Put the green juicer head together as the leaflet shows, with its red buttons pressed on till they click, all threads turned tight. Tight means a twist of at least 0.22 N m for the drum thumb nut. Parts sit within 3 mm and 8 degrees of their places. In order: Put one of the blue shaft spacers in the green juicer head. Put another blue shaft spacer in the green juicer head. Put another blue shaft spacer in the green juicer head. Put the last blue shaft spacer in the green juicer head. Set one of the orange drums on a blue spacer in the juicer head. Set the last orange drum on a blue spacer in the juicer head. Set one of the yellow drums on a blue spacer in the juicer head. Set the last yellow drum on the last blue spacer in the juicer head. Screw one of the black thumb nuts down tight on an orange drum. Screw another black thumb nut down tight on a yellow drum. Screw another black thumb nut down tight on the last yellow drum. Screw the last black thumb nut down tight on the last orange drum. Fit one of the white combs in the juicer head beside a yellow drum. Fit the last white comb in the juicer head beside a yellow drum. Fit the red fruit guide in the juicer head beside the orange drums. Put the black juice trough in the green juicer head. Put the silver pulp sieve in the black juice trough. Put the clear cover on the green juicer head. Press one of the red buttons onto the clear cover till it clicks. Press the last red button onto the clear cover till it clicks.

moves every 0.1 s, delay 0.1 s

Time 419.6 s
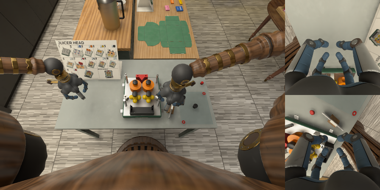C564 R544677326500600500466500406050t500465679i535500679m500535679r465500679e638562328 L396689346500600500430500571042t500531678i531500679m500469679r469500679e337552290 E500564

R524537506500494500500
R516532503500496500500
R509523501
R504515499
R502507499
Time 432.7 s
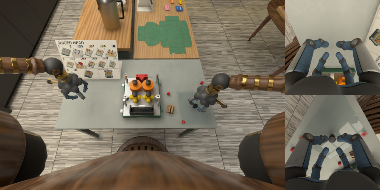C564 R596702333500600500400500500046t500467679i533500679m500533679r467500679e665570285 L396688346500600500430500571042t500531678i531500679m500469679r469500679e337551290 E500564

hold
hold
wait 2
R499500500
hold
hold
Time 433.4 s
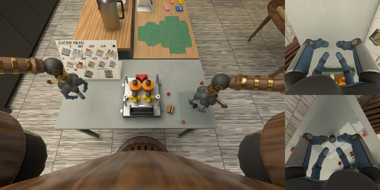C564 R595702333500600500400500500046t500467679i533500679m500533679r467500679e665570285 L396688346500600500430500571042t500531678i531500679m500469679r469500679e337551290 E500564

hold
R503498493500503500500
R506496487500506500500
R510496480500510500500
R513497474500514500500
R516498468500516500500
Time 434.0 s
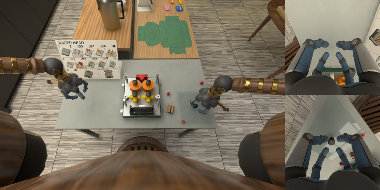C564 R600700325500600500401500515046t500467679i533500679m500533679r467500679e669570274 L396688346500600500430500571042t500531678i531500679m500469679r469500679e337551290 E500564

R518499466500518500500
R516500469499516500500
R513501475499513500500
R509503483500509500500
R505504490500505500500
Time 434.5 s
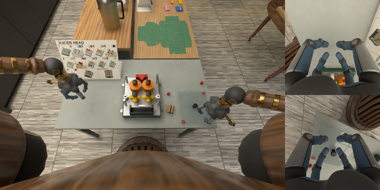C564 R607701312500600500408500540046t500467679i533500679m500533679r467500679e672571254 L395688346500600500430500571042t500531678i531500679m500469679r469500679e337552291 E500564

R502503495
hold
hold
hold
R497497505500498500500
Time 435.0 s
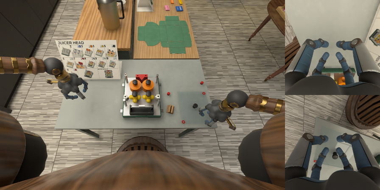C564 R608702310500600500409500542046t500467679i533500679m500533679r467500679e672572253 L396689346500600500430500571042t500531678i531500679m500469679r469500679e337552291 E500564

R494496511500496500500
R490496518500494499500
R486497524500492499500
R483498530500489500500
R482498533500488500500
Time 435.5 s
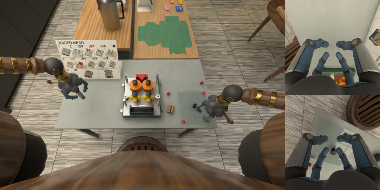C564 R603700320500600499405501532046t500467679i533500679m500533679r467500679e670572268 L395688346500600500430500571042t500531678i531500679m500469679r469500679e337552291 E500564

R483499530501490500500
R487501523501492500500
R492502514500495500500
R495503508500497500500
R497502503e497500509
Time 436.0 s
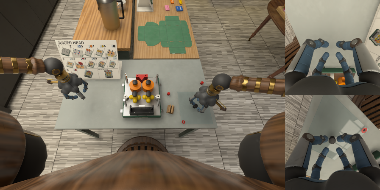C564 R596701333501600499401501517046t500467679i533500679m500533679r467500679e666574282 L396689346500600500430500571042t500531678i531500679m500469679r469500679e337551290 E500564

hold
R501500499501500500500
hold
hold
R500506499
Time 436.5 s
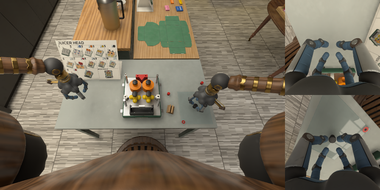C564 R595702333501600500401501516046t500467679i533500679m500533679r467500679e666573283 L396689346500600500430500571042t500531678i531500679m500469679r469500679e337552290 E500564

R501513499
R502519500500500501500
R501521499
R501517499
R500509499
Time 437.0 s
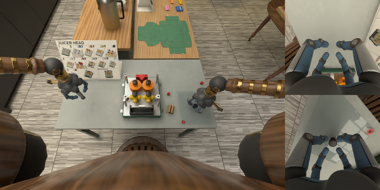C564 R596711333500600500401500516046t500467679i533500679m500533679r467500679e664580283 L396689346500600500430500571042t500531678i531500679m500469679r469500679e337552290 E500564

R500504499
hold
hold
hold
R500499499t500505500i495500500m500495500r506500500
hold
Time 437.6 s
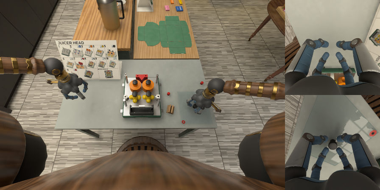C564 R596712333500600500401500516046t500467679i533500679m500533679r467500679e664581283 L396689346500600500430500571042t500531678i531500679m500469679r469500679e337552290 E500564

Rt500505500i495500500m500495500
Rt500505500i494500500m500495500r506500500
Rt500505500i495500500m500495500r506500500
Rt500505500i494500500m500495500r506500500
Rt500505500i494500500m500494500r506500500
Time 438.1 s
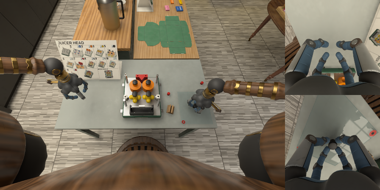C564 R596712333500600500401500516030t500476679i525500680m500525679r476500680e664581283 L396689346500600500430500571042t500531678i531500679m500469679r469500679e337552290 E500564

Rt500501500i498500499m500498499r503500499
Rt500514492i478500487m500478488r523500487
Rt500527481i460500470m500460471r541500469
Rt500536473i449500456m500449457r552500455
Ri450500457
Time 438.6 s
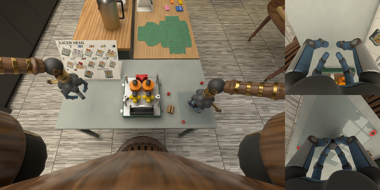C564 R596713333500600500401500516024t500479678i523500679m500523678r478500679e664581283 L396689346500600500430500571042t500531678i531500679m500469679r469500679e337552290 E500564

Rt500534475r550500457
Ri451500458
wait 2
R500493499
R500486499
R500476499
